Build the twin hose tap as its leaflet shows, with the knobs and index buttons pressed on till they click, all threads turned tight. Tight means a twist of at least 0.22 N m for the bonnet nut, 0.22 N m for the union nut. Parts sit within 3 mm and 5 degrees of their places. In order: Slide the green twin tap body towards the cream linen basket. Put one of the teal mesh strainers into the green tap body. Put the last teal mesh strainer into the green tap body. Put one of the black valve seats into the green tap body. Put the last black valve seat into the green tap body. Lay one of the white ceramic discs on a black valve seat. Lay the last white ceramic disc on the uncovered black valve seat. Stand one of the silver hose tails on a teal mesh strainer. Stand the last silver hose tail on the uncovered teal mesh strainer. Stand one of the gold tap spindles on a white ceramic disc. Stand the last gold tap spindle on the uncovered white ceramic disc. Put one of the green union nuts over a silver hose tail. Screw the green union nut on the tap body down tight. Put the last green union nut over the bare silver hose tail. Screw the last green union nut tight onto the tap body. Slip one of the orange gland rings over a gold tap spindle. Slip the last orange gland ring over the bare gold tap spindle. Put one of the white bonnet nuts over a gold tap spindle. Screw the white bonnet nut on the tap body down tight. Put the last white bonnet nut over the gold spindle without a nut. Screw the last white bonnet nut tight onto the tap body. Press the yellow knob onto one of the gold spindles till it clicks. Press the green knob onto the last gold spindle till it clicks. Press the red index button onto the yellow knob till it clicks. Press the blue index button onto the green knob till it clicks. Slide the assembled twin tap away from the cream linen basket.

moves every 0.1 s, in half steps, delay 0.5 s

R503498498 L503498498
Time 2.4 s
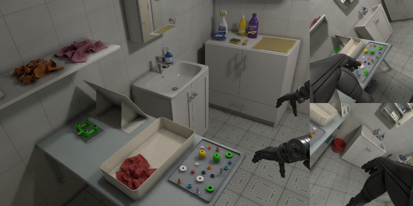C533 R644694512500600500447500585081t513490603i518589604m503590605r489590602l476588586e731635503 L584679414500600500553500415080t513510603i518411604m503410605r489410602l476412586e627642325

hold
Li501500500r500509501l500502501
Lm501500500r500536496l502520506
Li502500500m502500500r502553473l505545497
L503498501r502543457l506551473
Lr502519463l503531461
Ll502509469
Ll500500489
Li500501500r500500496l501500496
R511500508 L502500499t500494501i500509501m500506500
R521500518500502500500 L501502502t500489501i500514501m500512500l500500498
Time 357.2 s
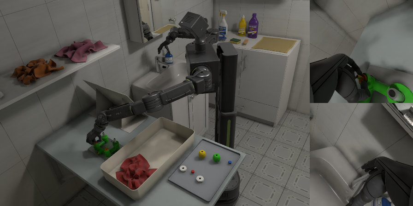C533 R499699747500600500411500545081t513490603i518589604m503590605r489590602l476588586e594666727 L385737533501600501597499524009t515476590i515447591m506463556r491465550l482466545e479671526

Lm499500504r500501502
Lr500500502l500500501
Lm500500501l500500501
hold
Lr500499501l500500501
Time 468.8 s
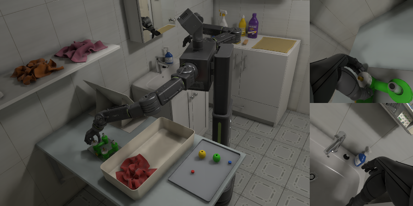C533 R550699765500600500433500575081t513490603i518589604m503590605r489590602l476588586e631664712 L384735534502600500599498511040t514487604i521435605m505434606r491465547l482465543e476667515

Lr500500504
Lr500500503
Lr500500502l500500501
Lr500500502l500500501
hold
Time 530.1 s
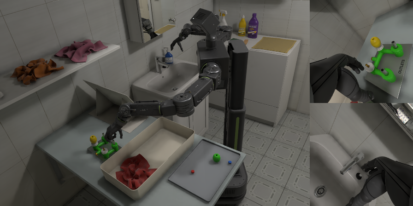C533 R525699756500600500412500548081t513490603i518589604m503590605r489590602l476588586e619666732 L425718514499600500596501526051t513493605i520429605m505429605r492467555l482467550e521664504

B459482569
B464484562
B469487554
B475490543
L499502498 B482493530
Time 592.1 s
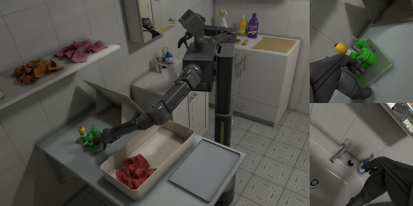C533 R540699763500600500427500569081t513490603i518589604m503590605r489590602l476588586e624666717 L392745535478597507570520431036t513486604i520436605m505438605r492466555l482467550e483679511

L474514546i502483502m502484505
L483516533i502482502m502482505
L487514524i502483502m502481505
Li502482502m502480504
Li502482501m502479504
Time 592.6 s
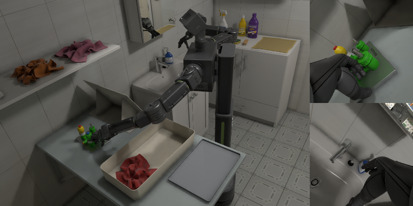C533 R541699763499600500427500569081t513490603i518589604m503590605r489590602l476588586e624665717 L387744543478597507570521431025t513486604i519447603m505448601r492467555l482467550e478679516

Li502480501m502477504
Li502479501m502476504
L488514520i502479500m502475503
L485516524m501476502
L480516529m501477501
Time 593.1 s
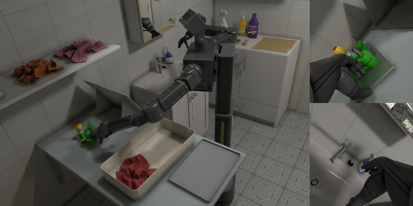C533 R541699763499600500427500569081t513490603i518589604m503590605r489590602l476588586e624665717 L385744547478597507570521431030t513486604i519442604m505444603r492466556l482467550e476680518

L477516534i502485499
L471516543i502486499
L465514550
L460514555i502488499
L463512552m500484500
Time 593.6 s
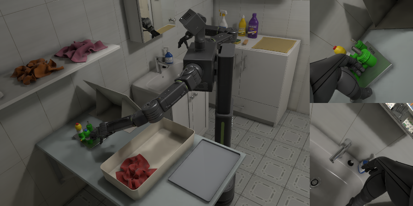C533 R541699763499600500427500569081t513490603i518589604m503590605r489590602l476588586e624665717 L385744547478597507569521431038t513486604i520434606m506436606r492466556l482467550e476680519

L468510549i501497500m500487500
L471510545i500499500m500488500
L471510543i500500501m501489500
L474510540i500499500m501490501
L479512533i500501500m501490501
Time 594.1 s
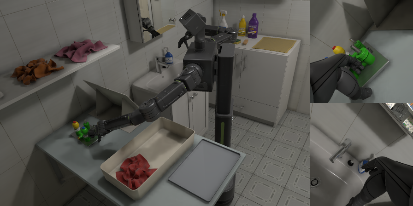C533 R540699763500600500428500569081t513490603i518589604m503590605r489590602l476588586e624665717 L380745553478597508569521431045t513486604i521426605m506430606r492466556l482467550e472681524

Li500501500m502489502
Li500501500
L493514515i500500499
Li500499500
Li500499500m503485502
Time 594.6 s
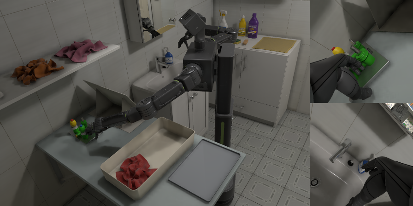C533 R541699763499600500428500569081t513490603i518589604m503590605r489590602l476588586e625665717 L375745560478597508570521431042t512486604i521430606m505434605r492466556l482467550e467683531

Lt500502500i500496500m503481502
L500512508497500495500t500508500i500490500m503473500
L508508502497496495500t500508500i499488499m504471499
L518500493497492493500i499488499m504470499e510472471
L527488485498490491500i499491499m504472498e516460460
L538472475500486492500e527444448
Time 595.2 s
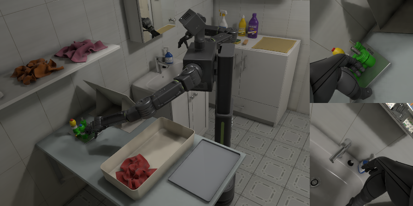C533 R541699763499600500428500569081t513490603i518589604m503590605r489590602l476588586e625665717 L374744561478597508570521432037t513486604i520435605m505438605r492466556l482467550e466683532

L550456463500480492500i500503500e537434438
L559446448502474492500i501506501m500496499e553432429
L566440435502472490500m497515502e559436428
L565438427504470491500m497519502
L564438425504468491500i500501500m498516501
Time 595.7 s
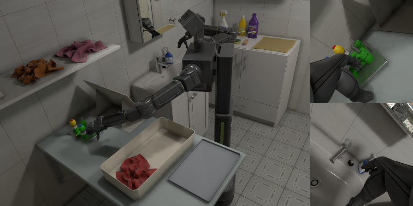C533 R540699763500600500428500569081t513490603i518589604m503590605r489590602l476588586e625666717 L377744559480598506574519435061t512494604i519421605m507418606r492466556l482467550e468679527

L559440428504470491500
L556444434504472491500
L548452442504476493500
L540462451503480495500
L530472463503484496500
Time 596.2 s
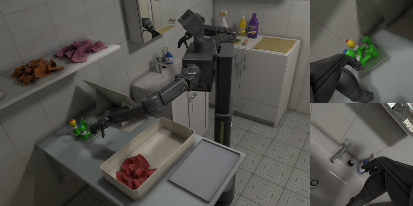C533 R540699764500600500428500569081t513490603i518589604m503590605r489590602l476588586e625666717 L389733547485599503585515450057t512494604i520427605m506422605r492466556l482467550e479666514

L520480473
L511488484500494498500
hold
hold
hold
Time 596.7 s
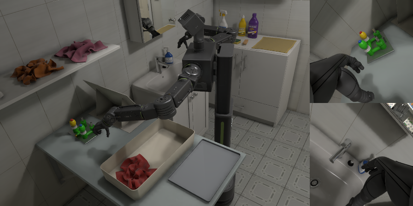C533 R540699764500600500428500569081t513490603i518589604m503590605r489590602l476588586e625666717 L399722534489599503594511467054t513494604i520427605m506427605r492466556l482467550e493665503

hold
hold
hold
hold
hold
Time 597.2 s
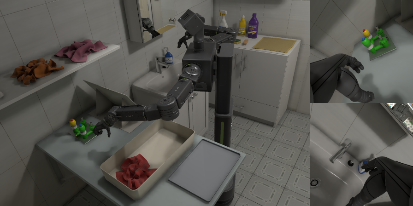C533 R540699764500600500428500569081t513490603i518589604m503590605r489590602l476588586e625666717 L401721532490599503595510471054t513494604i520427605m506427605r492466556l482467550e497665501

hold
hold
hold
hold
hold
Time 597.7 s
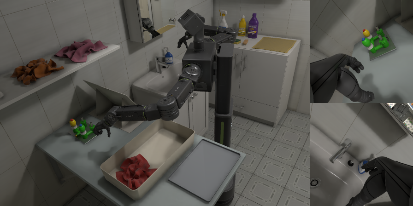C533 R540699764500600500428500569081t513490603i518589604m503590605r489590602l476588586e625666717 L401721532490599503595510471054t513494604i520427605m506427605r492466556l482467550e497665501

done
